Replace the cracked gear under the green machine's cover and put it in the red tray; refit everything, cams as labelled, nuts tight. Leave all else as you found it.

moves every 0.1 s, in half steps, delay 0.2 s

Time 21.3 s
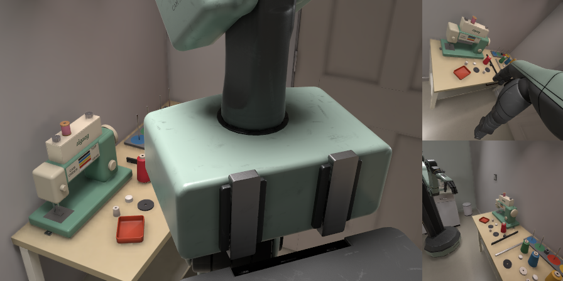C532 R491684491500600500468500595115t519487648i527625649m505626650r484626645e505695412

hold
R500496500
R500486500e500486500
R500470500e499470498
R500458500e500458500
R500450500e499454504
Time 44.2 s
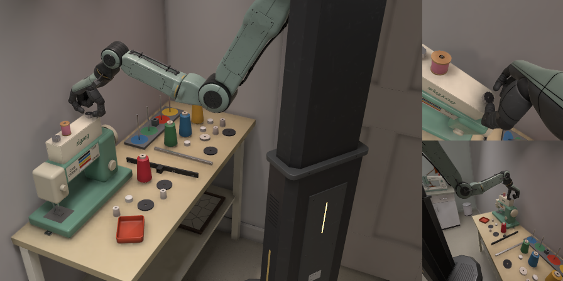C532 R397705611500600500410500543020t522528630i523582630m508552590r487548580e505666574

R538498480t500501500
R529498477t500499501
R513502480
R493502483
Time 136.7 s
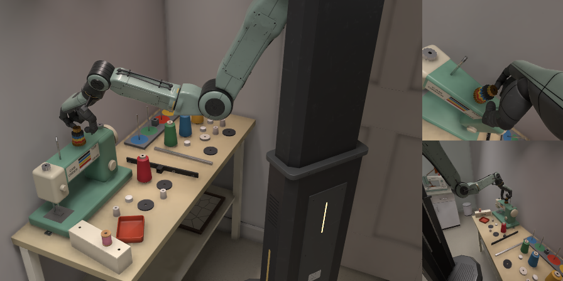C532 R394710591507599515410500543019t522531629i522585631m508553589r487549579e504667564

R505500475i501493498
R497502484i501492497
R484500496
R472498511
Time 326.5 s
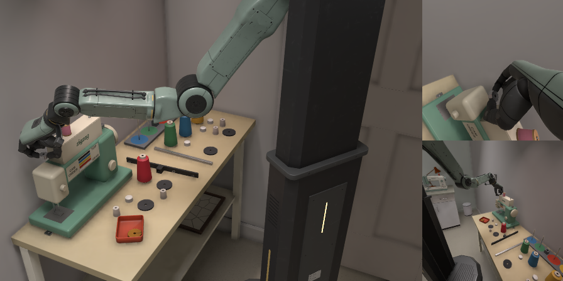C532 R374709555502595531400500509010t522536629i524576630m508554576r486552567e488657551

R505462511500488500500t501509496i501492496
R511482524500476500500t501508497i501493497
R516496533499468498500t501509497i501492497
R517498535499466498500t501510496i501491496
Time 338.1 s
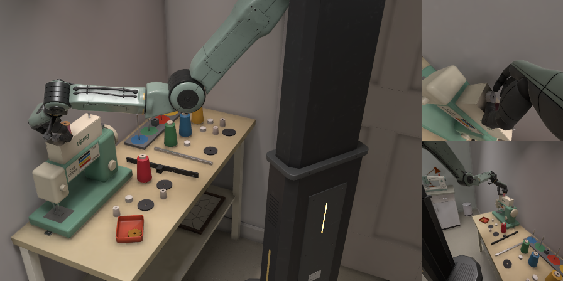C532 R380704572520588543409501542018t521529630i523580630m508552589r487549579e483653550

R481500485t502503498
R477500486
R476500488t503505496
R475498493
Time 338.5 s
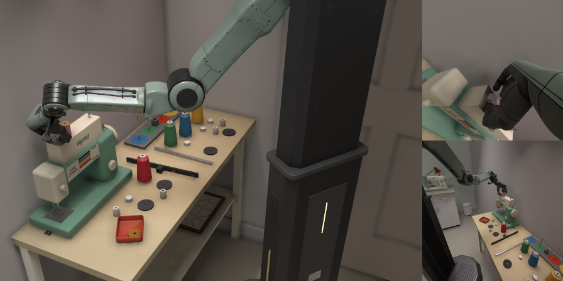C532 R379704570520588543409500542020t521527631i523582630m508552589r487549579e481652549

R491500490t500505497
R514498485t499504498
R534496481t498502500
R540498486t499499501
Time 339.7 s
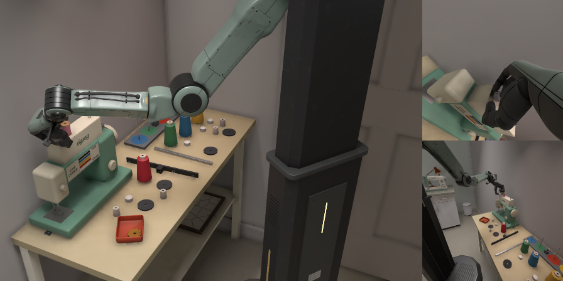C532 R382704564520588543409500542018t523530628i523582630m508552589r487549579e485654547

R511500524
R513502523500502500500
R514500519
R512500513i500496499
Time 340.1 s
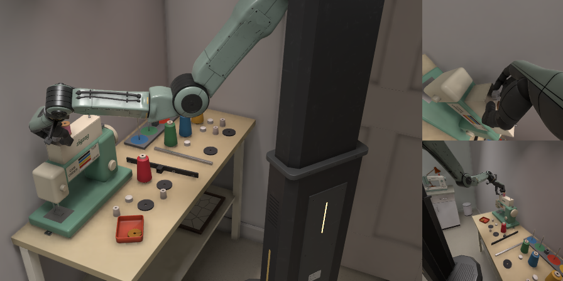C532 R383704567520588543409500542019t522530628i522585631m508552589r487549579e486655548

R509500510i500495499
R497500509i500494499
R484500511
R476500511i500496499
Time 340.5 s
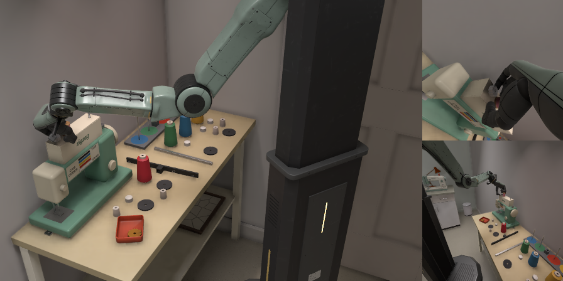C532 R384704570520588543409500542019t522530629i522584631m508552589r487549579e487656550

R472500511i500501500
R480500502i500502500
R489498493
R488500487t502503499i500502500
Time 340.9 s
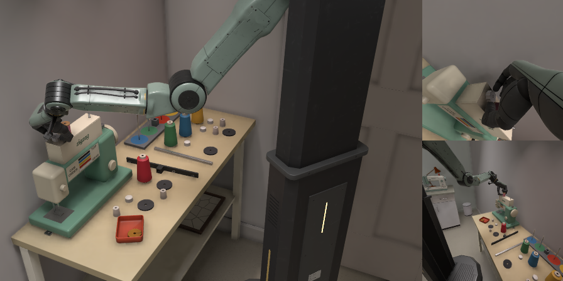C532 R380704573521588543410500543018t522529629i523579630m508552589r487549579e483653550

R485500484
R481500485t503504498
R477500486t503505497
R474498489t502506497
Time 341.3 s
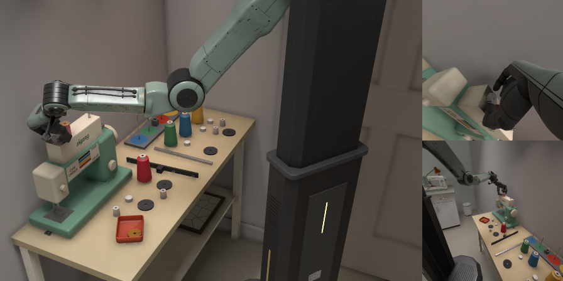C532 R379704571520588543409500542021t520528630i523582630m508552589r487549579e482652549

R479500494t501506497
R501498489
R524496482t499504498
R537498483t499500500
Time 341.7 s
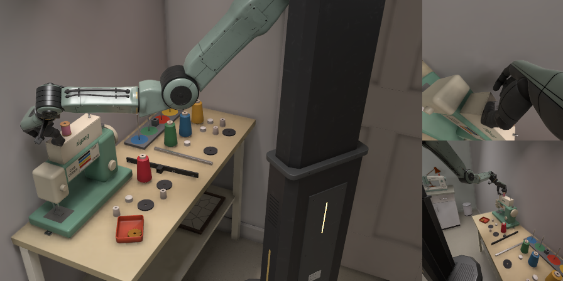C532 R375705567520588543409500542018t524530628i523582630m508552589r487549579e478649548

R539500490t499498501
R525500501t499497502
R509502510
R508502519i499498500
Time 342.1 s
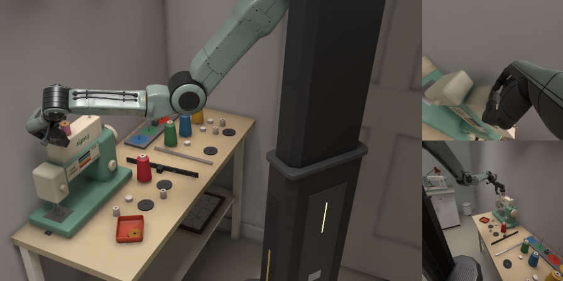C532 R382704565519588543409499542015t523533627i523582630m508552589r487549579e484654547

R511502522i499498500
R513502521i499497500
R513500517i500496499
R513500515i500495499
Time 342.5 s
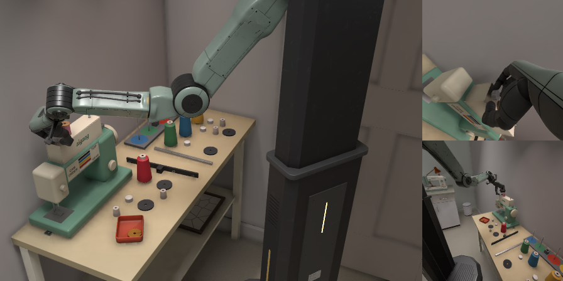C532 R383704567519588543409500542019t523531629i522585631m508552589r487549579e486655548

R510502512i501494499
R497502509i501493499
R484500511
R476500511i500496499
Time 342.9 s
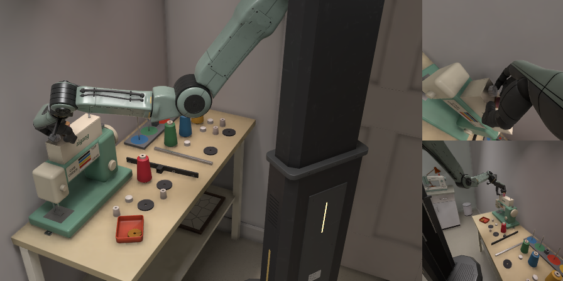C532 R384704570520588543409500542018t523531629i522584631m508552589r487549579e487657550

R472500511i500500499
R480500502i500503500
R488498493
R488500489
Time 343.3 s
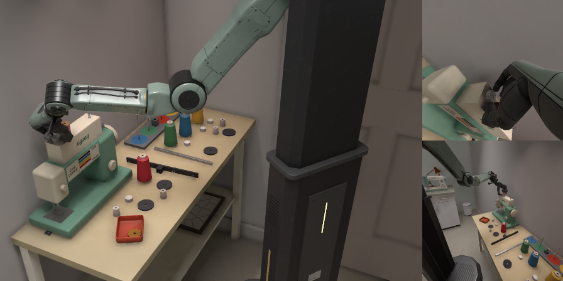C532 R380704572520588543409500543017t522529629i523579630m508552589r487549579e483653550

R485500486t502503498
R478500484
R475500485t503504497
R474498489
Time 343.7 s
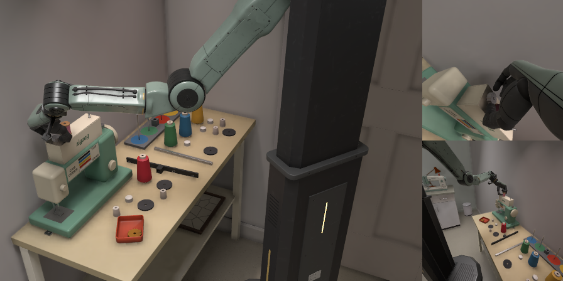C532 R380704571520588543409500542020t520528630i523581630m508552589r487549579e482652549

R477500494t501505496
R499498490t500505497
R522496483
R537496483t499501500
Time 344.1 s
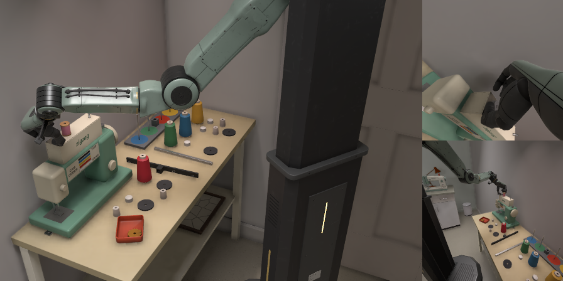C532 R375705568520588543409500542018t524530628i523581630m508552589r487549579e478649548

R540498488t499498501
R527500498t499498502
R509502510
R506504519t499499501
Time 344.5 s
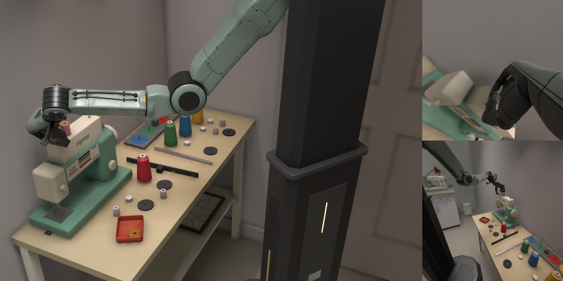C532 R382704565519588543409499542015t523533627i523582630m508552589r487549579e484654547

R511502522i499499500
R515502523i499498500
R515502521
R513502515i500495499
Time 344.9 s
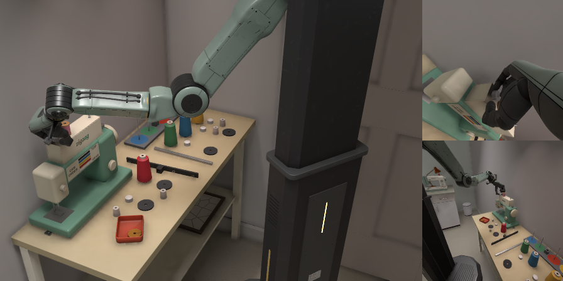C532 R383704567519588543409500542018t522531629i523584631m508552589r487549579e486655548

R510502512
R497502509i500494499
R484500511i500494499
R476500511
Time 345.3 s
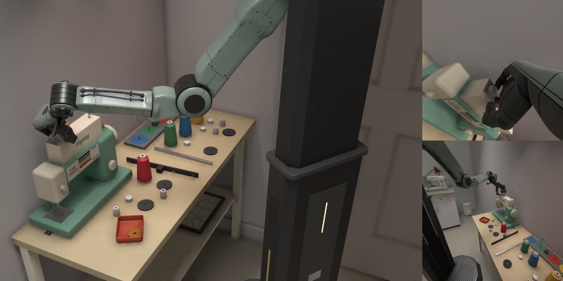C532 R384704570520588543409500542019t522530629i522584631m508552589r487549579e487657550

R472500511i500501500
R480500502
R489498493i500503500
R488500489t502503499
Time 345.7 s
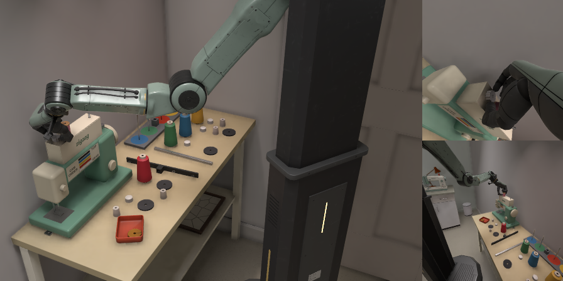C532 R380704572520588543409500543018t522529629i523579630m508552589r487549579e483653550

R485500486t503503498
R481500485
R477500486t504505497
R474498489
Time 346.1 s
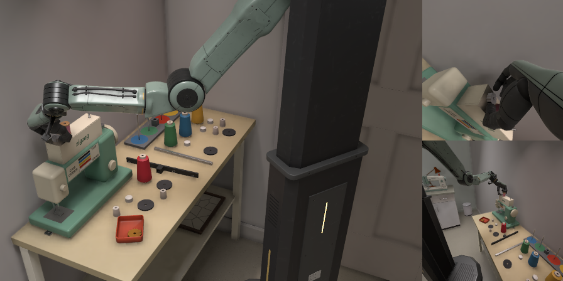C532 R379704571520588543409500542020t520528630i523582630m508552589r487549579e482652549

R475500493t502507496
R493502490
R518500484t499507496
R537498483t499500500
